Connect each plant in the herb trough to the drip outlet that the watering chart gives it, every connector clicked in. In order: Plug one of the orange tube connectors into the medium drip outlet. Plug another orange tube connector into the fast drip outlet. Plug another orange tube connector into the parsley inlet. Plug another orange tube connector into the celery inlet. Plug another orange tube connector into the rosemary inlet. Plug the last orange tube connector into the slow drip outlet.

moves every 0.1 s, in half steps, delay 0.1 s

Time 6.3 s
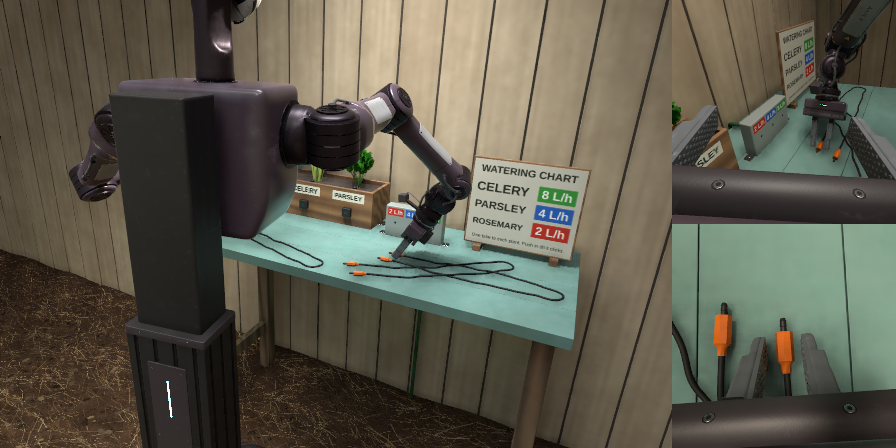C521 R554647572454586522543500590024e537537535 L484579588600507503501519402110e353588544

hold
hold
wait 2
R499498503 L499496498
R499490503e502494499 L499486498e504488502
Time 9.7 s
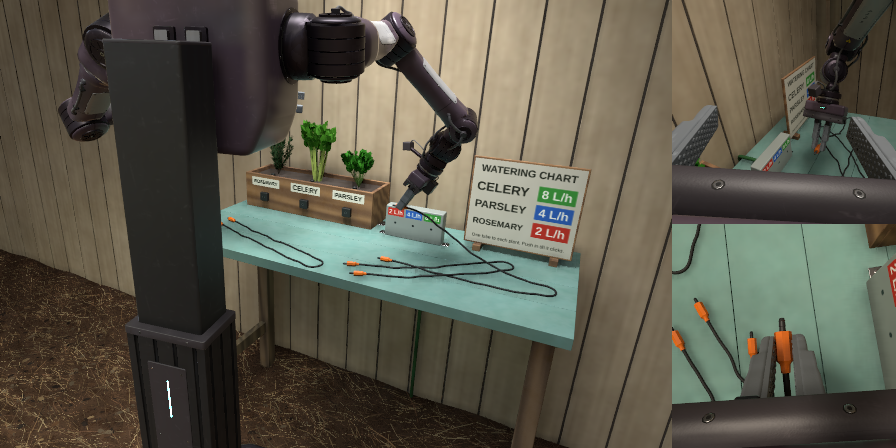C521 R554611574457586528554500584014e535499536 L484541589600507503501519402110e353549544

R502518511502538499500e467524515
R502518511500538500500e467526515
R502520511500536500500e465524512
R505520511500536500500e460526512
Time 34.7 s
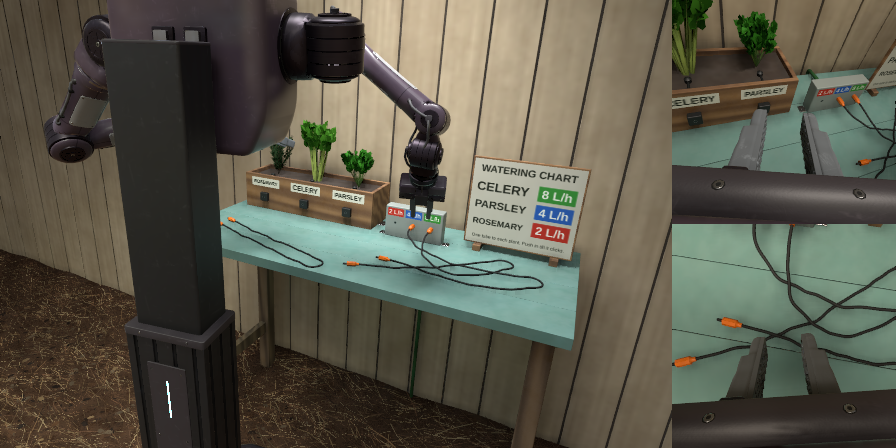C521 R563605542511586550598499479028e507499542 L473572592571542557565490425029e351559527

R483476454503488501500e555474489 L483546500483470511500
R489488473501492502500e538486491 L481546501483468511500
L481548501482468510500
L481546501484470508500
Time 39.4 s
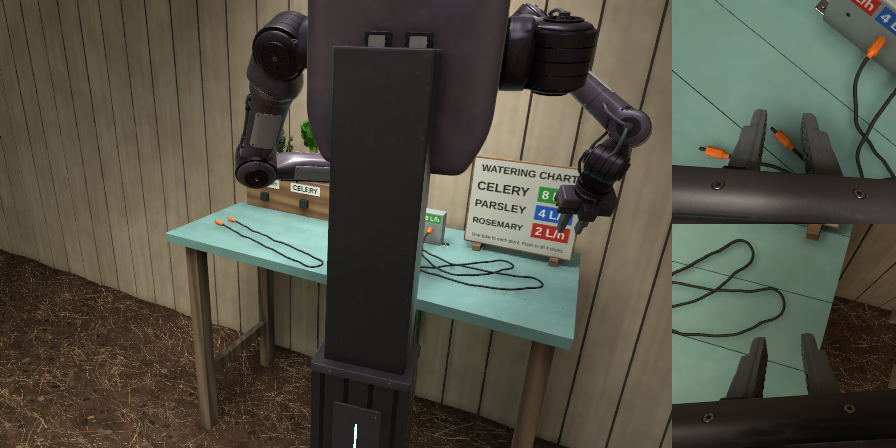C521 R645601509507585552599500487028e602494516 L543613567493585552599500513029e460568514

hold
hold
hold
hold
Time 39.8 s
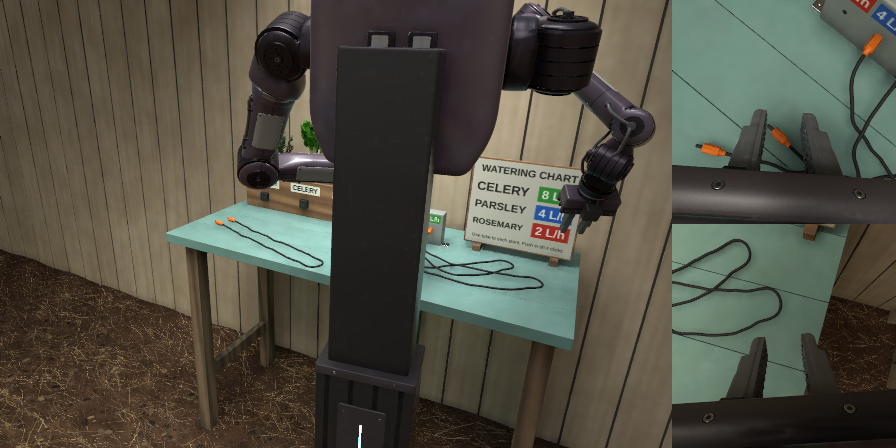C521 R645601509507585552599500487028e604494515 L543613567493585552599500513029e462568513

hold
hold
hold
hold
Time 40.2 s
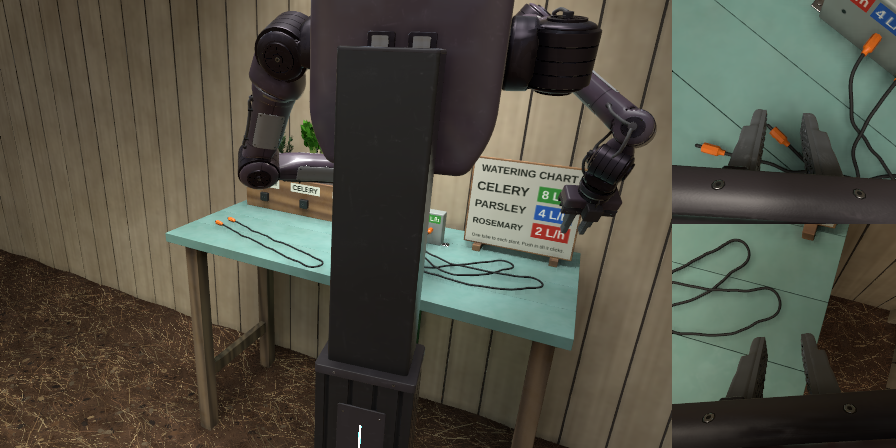C521 R646601509507585552599500487028e605494515 L544613567493585552599500513029e462567513

hold
L499504496500492500500
L503510493500484500500
L507516493499478498500
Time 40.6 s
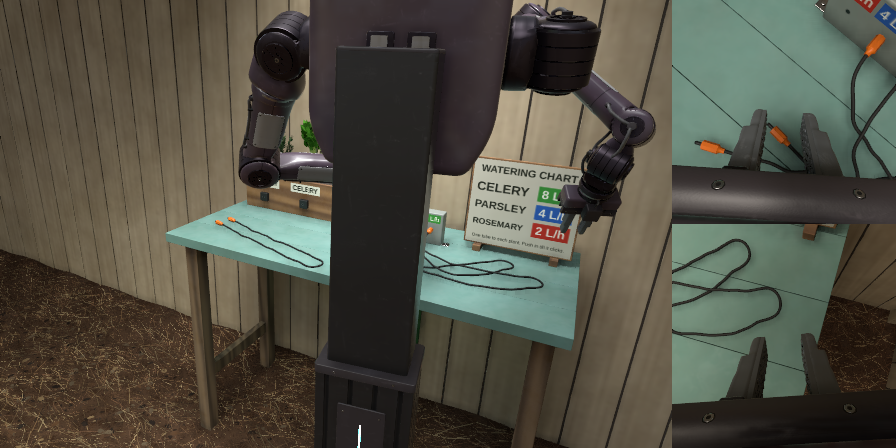C521 R646601509507585552599500487028e605494515 L544614566491585552599500517029e463567514

L509522492499470498500
L509524489499466498500
L507522488499466498500
L507522488497468499500
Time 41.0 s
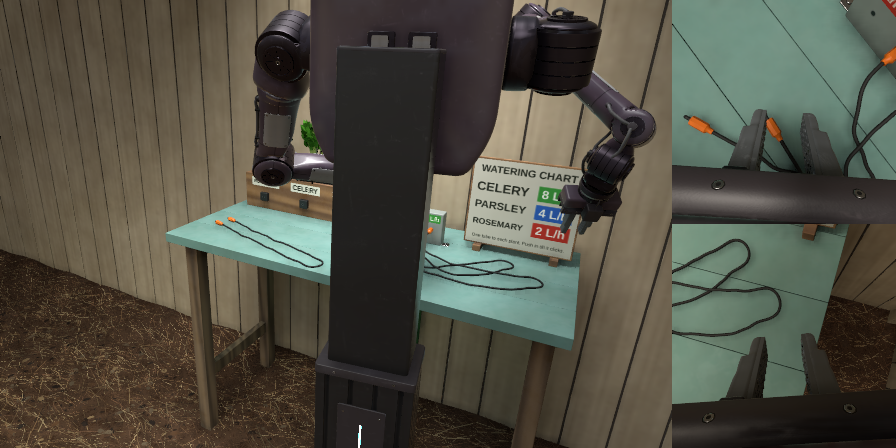C521 R646601509507585552599500487028e605494515 L546619565480585548592499539029e471567518

L508522487497468499500
L510524486499468498500
L509522489500466500500
L509522489500466500500
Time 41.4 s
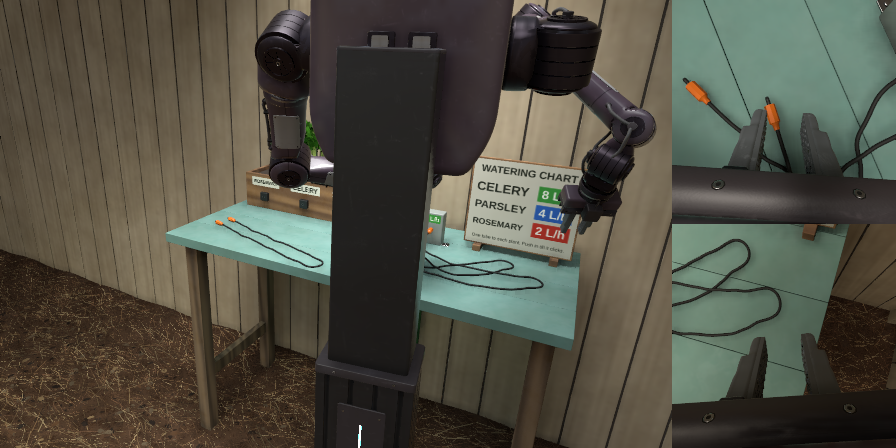C521 R646601509507585552599500487028e605494515 L548625562470586541579499561029e480568518

L508522487499468498500
L508524487499468498500
L508522487499468498500
L505518489499474498500
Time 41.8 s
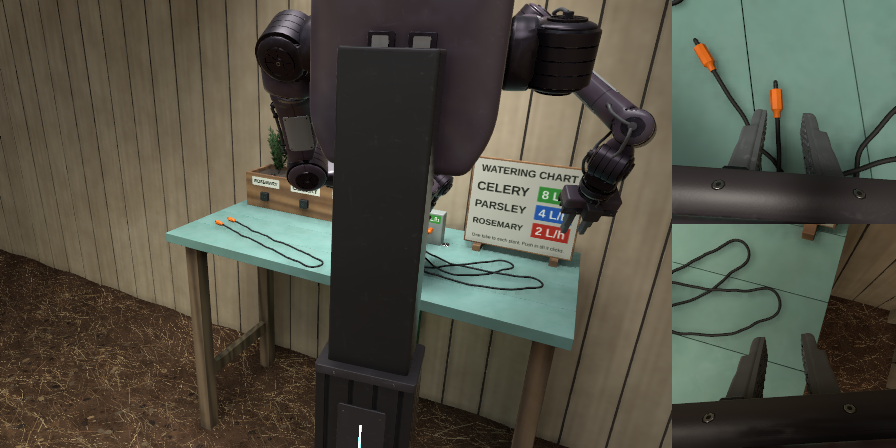C521 R646601509507585552599500487028e605494515 L551630560461586531561500579029e490569516

L503512493499482498500
L502506496499490498500
hold
hold
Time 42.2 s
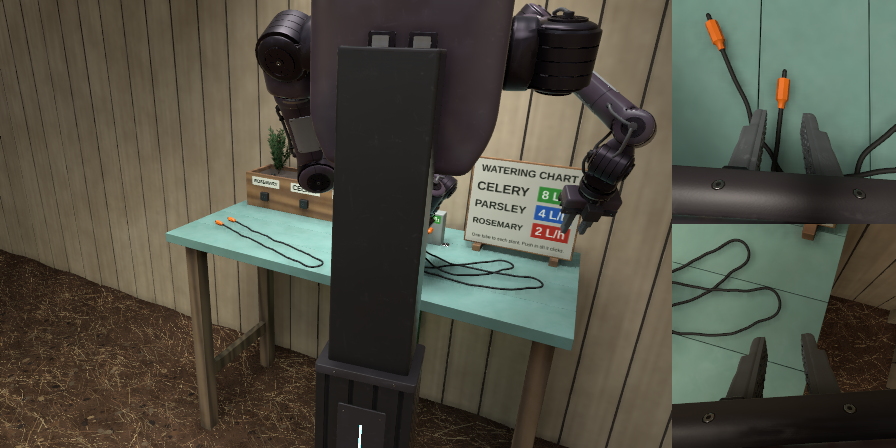C521 R646601509507585552599500487028e605494515 L552633559458587525551500586029e496569514

L488510503500502500500
L477524508
L466538514500502500500
L462546516
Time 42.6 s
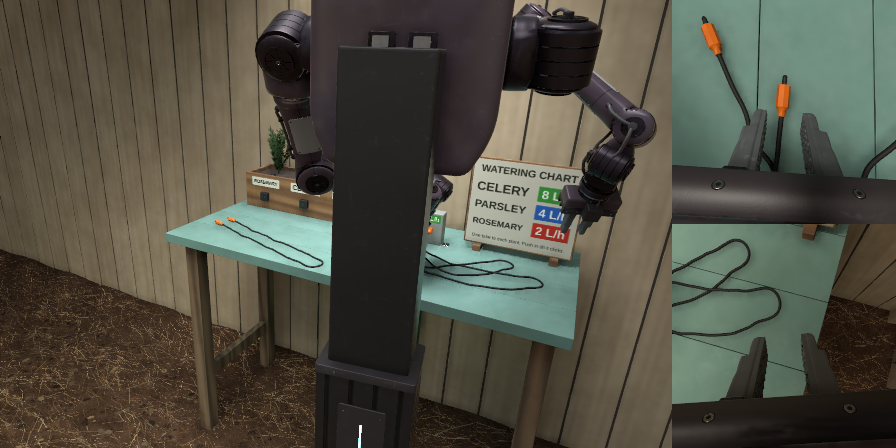C521 R646601509507585552599500487028e605494515 L549636561458587525552500585029e495570513

L470542513e507510481
L481532508e513506484
L489522502
L493516500
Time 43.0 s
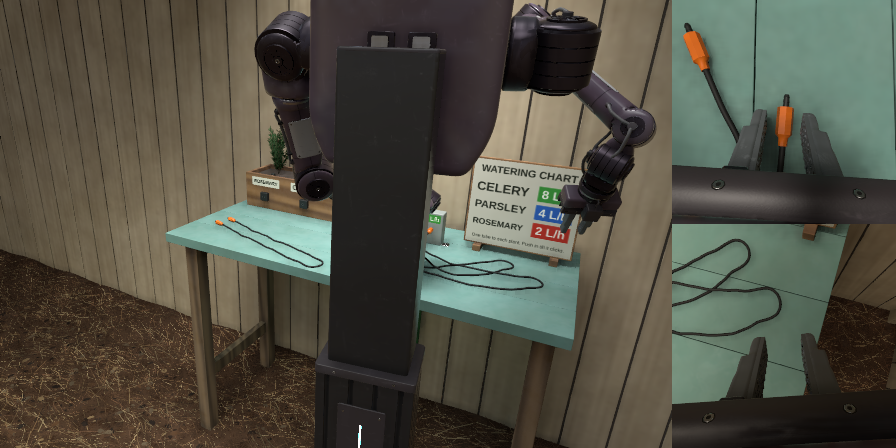C521 R646601509507585552599500487028e605494515 L543645563458587525552500585029e494572509

hold
L497500499
L497498499500502500472
hold
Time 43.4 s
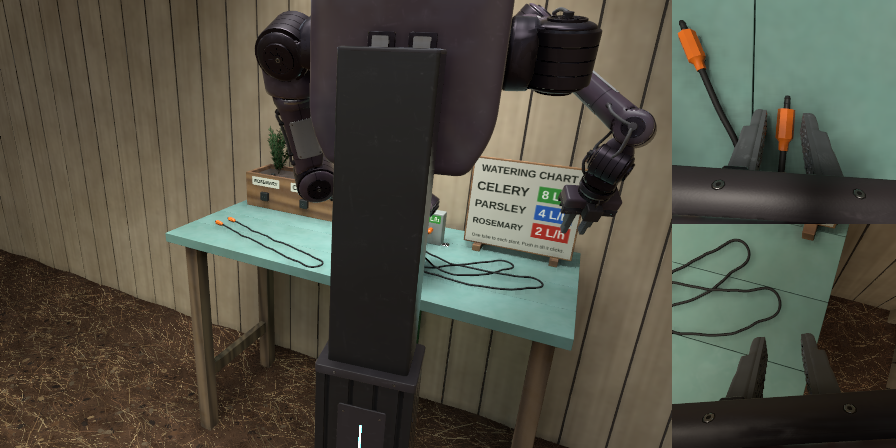C521 R646601509507585552599500487028e605494515 L543647563458587526553500585029e495572508

hold
hold
hold
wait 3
L497482499502506499500
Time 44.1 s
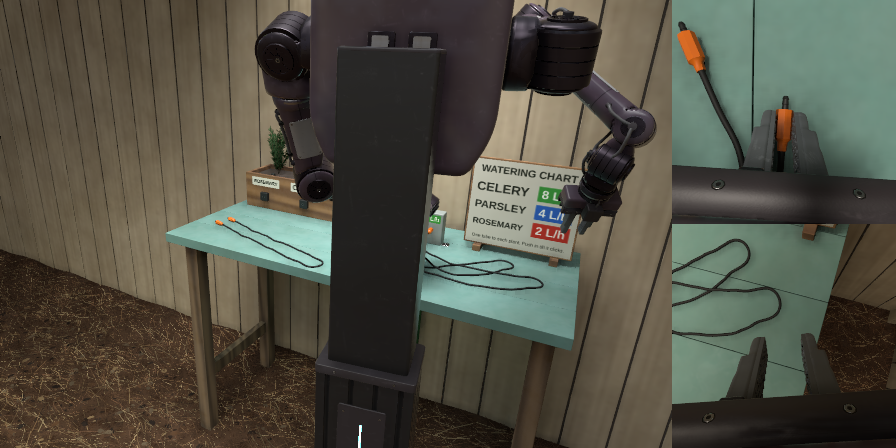C521 R646601509507585552599500487028e605494515 L543647563458587526553500585013e495572508

L497466502502514499500
L491456511501520502500
L485450520501526502500
L476448533500532500500
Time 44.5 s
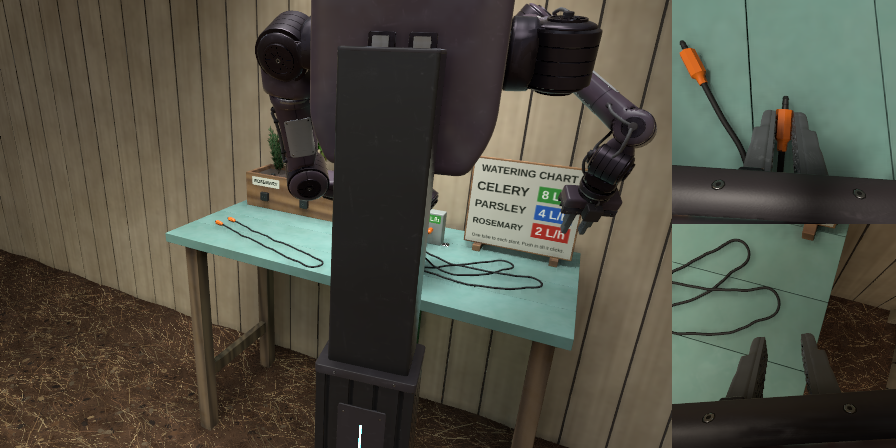C521 R646601509507585552599500487028e605494515 L543642564460587530559500581013e489572511

L469452543501534502500
L465456548503534501500
L466460550502534499500
L466468550503536501500
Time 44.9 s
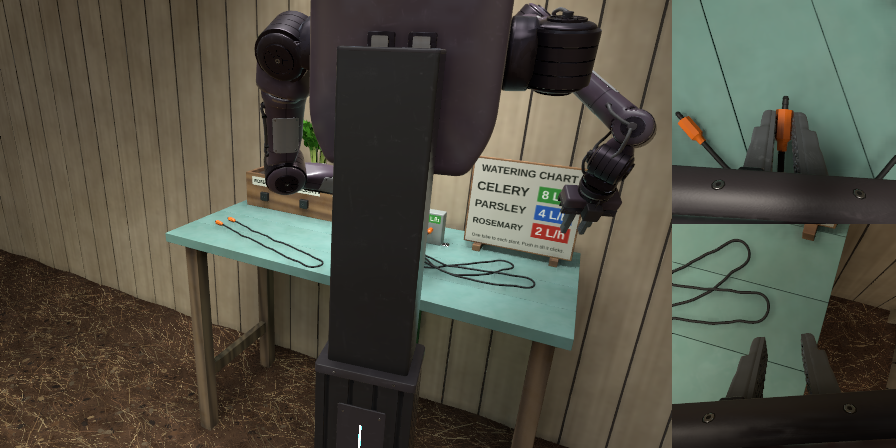C521 R646601509507585552599500487028e605494515 L537630574469586540579499561013e476570513

L468478548503536501500
L470488545502534499500
L472494541502534499500
L473498542503536501500
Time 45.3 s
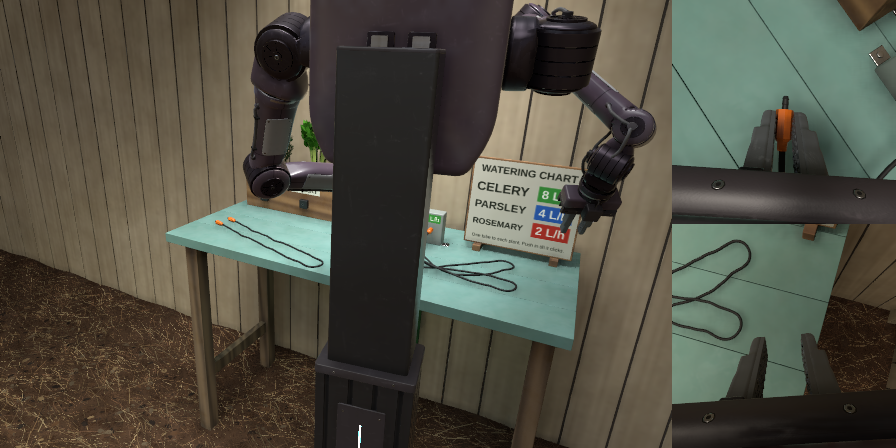C521 R646601509507585552599500487028e605494515 L530625585481586548593499538013e467572508

L470500545503536501500e504516459
L470502545503534501500
L469504543503534501500
L470504542503536501500
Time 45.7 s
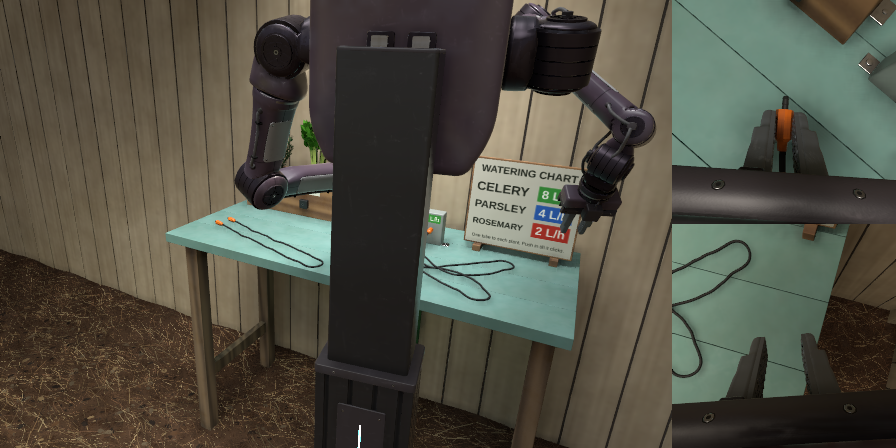C521 R646601509507585552599500487028e605494515 L524626595495585552599499512013e466575499

L472506541502534499500
L470510542502534499500
L468514546502534499500
L464524551502534499500e496484544
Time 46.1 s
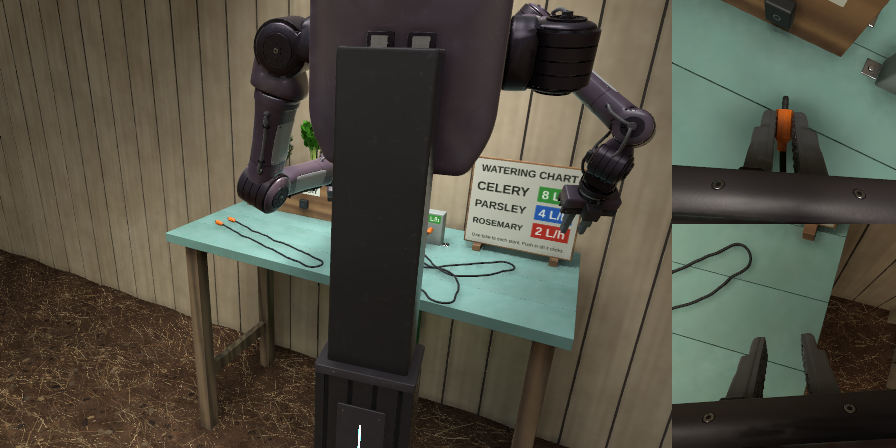C521 R646601509507585552599500487028e605494515 L518627603507585553599500488013e468576497

L465532555502534499500e491476562
L478530556502530499500e493468572
L497522553500522500500e502466574
L508512540501514502500e509468564
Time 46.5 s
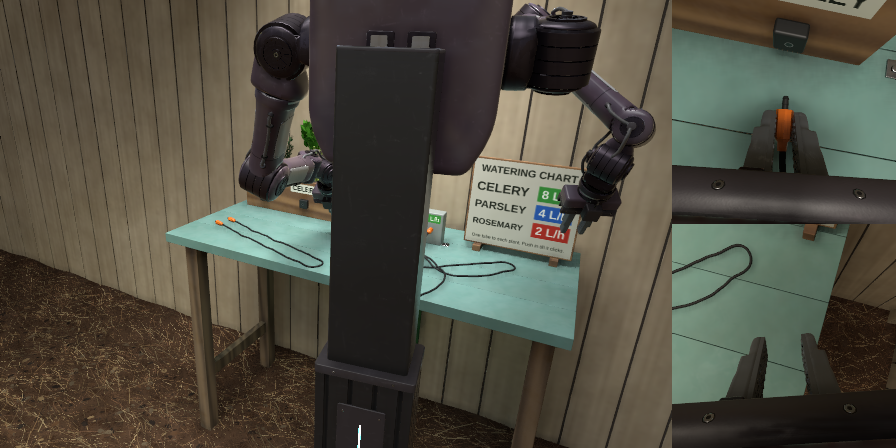C521 R645601509507585552599500487028e605494515 L511634617522584550592499461013e466571508

L512504525501510502500e508474548
L506498513
hold
hold
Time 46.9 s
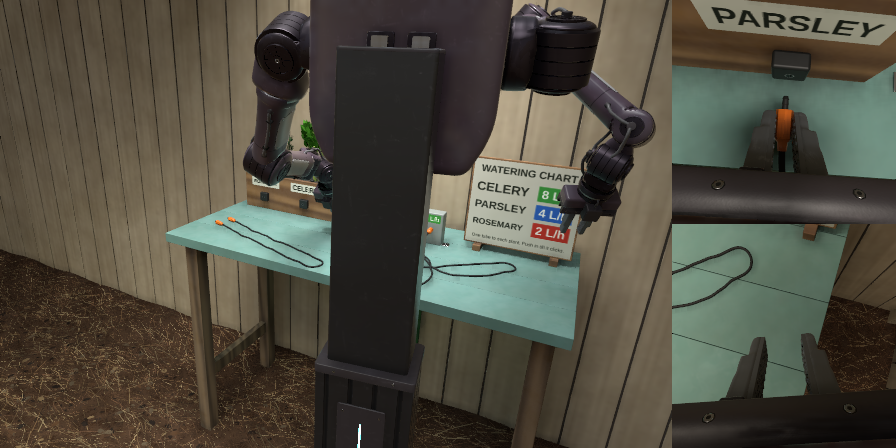C521 R646601509507585552599500487028e605494515 L513637624525584548589500454013e467566518

hold
L501498497
hold
L506498506
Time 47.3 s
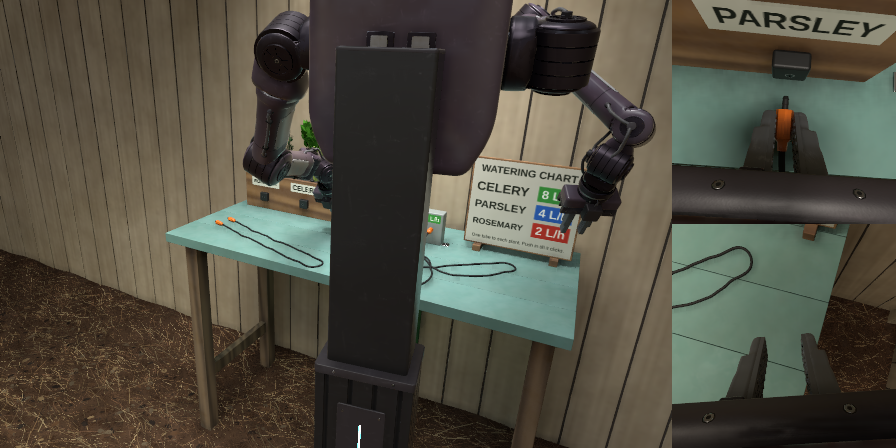C521 R646601509507585552599500487028e605494515 L513636624525584548589500454013e467566518

L513498515
L515498519
L510498515
L504498509
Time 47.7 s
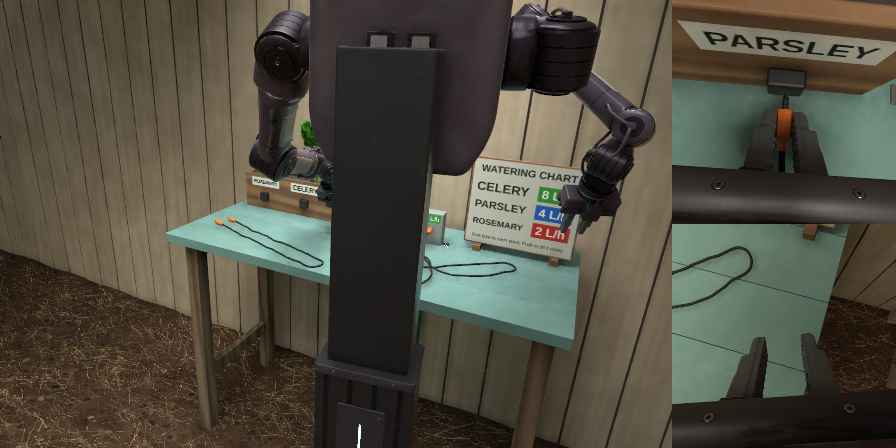C521 R646601509507585552599500487028e605494515 L515637627525584548589500454013e470565521

L504498507
L504496507
hold
hold
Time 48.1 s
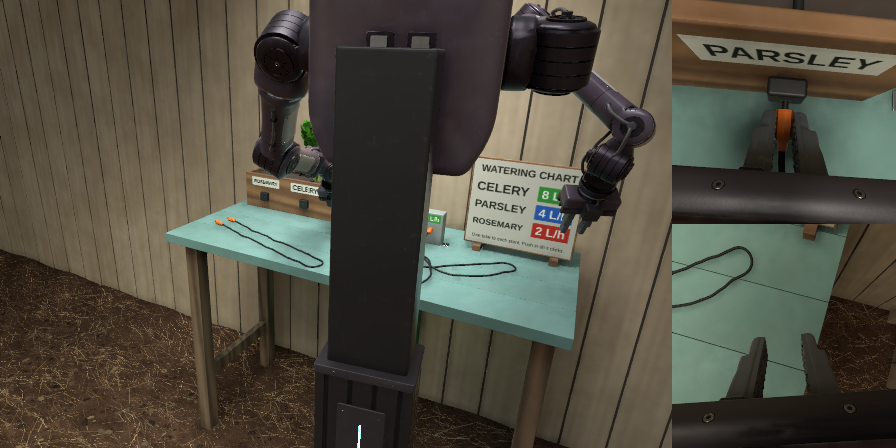C521 R645601509507585552599500487028e605494515 L516637629525584548589500454013e472563523

L506496508
L508494512
L509494513
L511494519
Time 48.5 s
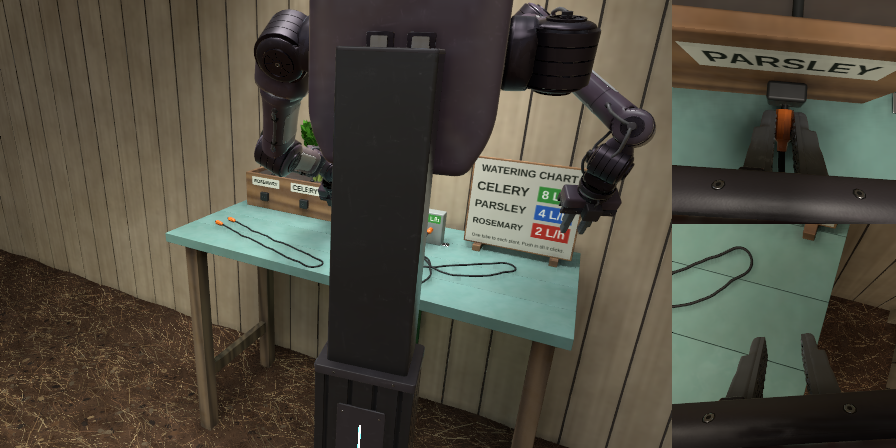C521 R645601509507585552599500487028e605494515 L516637630525585547589500454013e473563524

hold
L508494512
L503494505
L500496500
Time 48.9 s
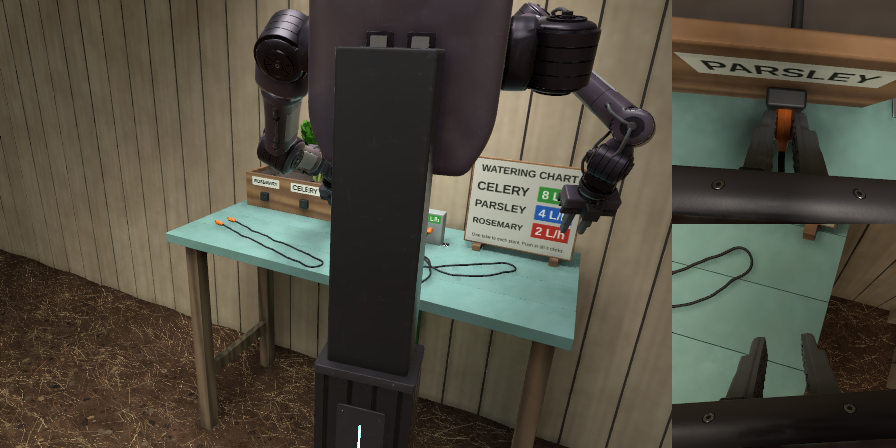C521 R645601509507585552599500487028e605494515 L517637631524585547589500454013e474561526

L499496496
L498498494
hold
hold
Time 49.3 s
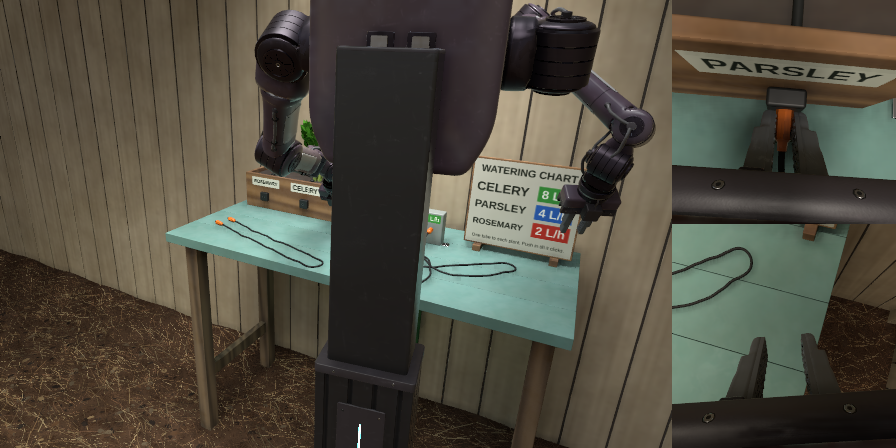C521 R646601509507585552599500487028e605494515 L517637631525584548589500454013e473563524

hold
L499498496500500500515
hold
hold
hold
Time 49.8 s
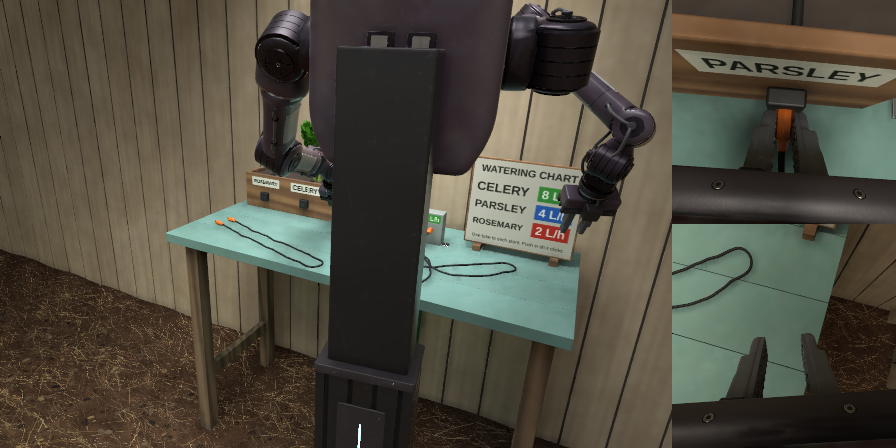C521 R646601509507585552599500487028e605494515 L517637631525584548589500454014e473563524

hold
hold
L499494496
L497482492
